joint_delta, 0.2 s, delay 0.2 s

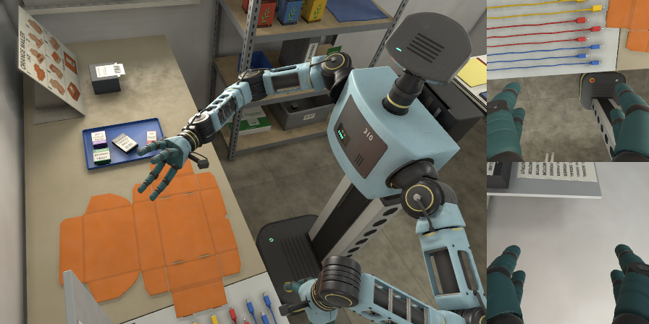R joints 58 30 -60 87 -1 -5 60, 678 0 1142, 73 67 13, -11 -7 99, 112, tips 19 -66 131, 19 66 131, -19 66 131, -19 -66 131. L joints 29 75 -16 119 -94 109 -56, 389 361 1016, 0 0 -100, 0 -100 0, 112, tips 19 66 131, 19 -66 131, -19 -66 131, -19 66 131. Torso joints 707. Base. Camera 677 474 1794, -28 -56 -78, -95 29 13

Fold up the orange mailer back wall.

R305587720511864108171500t500500500i500500500m500500500r500500500 B500500500
